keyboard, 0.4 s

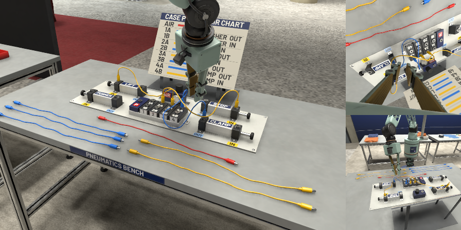R 93 412 892, 7 91 41, -56 -31 77, 21. Camera 567, 1 49 87, 100 -3 0

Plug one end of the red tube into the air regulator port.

> a54 f5 w4 k4 e10 j13
